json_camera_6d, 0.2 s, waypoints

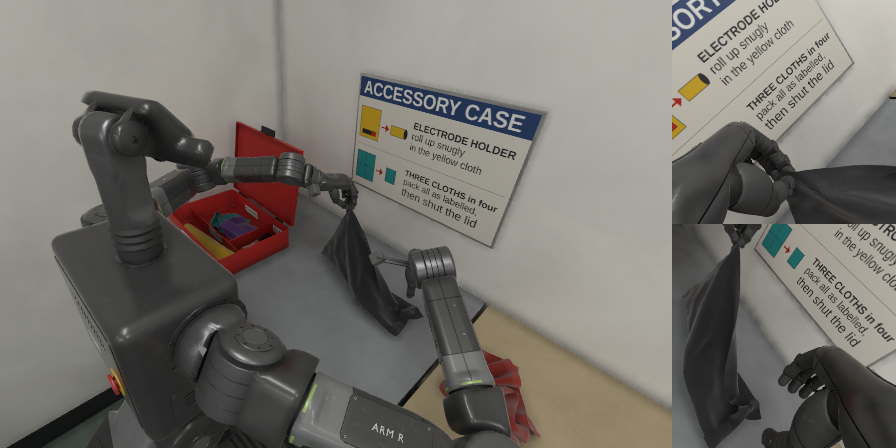R 184 144 799, 0 71 70, 25 -68 69, 50, tips 15 14 124, 21 79 125, 4 79 125, -13 80 122, -28 82 110. L 37 -52 982, 30 69 65, -86 49 -12, 0, tips 15 -46 121, 21 -56 125, 4 -56 124, -13 -53 122, -27 -55 109. Base. Camera 1559, 5 -83 -55
{"right": {"position": [0.184, 0.144, 0.799], "rotation": [-0.968, -0.177, 0.175, 0.249, -0.677, 0.692], "gripper": 0.050, "thumb": [0.015, 0.014, 0.124], "index": [0.021, 0.079, 0.125], "middle": [0.004, 0.079, 0.125], "ring": [-0.013, 0.080, 0.122], "little": [-0.028, 0.082, 0.110]}, "left": {"position": [0.037, -0.052, 0.982], "rotation": [0.406, 0.527, -0.747, -0.862, 0.492, -0.121], "gripper": 0.000, "thumb": [0.015, -0.046, 0.121], "index": [0.021, -0.056, 0.125], "middle": [0.004, -0.056, 0.124], "ring": [-0.013, -0.053, 0.122], "little": [-0.027, -0.055, 0.109]}, "base": [0.000, 0.000, 0.000]}

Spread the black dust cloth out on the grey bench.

{"right": {"position": [0.183, 0.144, 0.798], "rotation": [-0.971, -0.171, 0.168, 0.240, -0.683, 0.690], "gripper": 0.050, "thumb": [0.015, 0.014, 0.124], "index": [0.021, 0.079, 0.125], "middle": [0.004, 0.079, 0.125], "ring": [-0.013, 0.079, 0.122], "little": [-0.028, 0.081, 0.110]}, "left": {"position": [0.040, -0.072, 0.959], "rotation": [0.422, 0.525, -0.740, -0.838, 0.537, -0.096], "gripper": 0.000, "thumb": [0.017, -0.056, 0.117], "index": [0.020, -0.049, 0.121], "middle": [0.004, -0.054, 0.123], "ring": [-0.013, -0.053, 0.122], "little": [-0.027, -0.055, 0.109]}, "base": [0.000, 0.000, 0.000]}
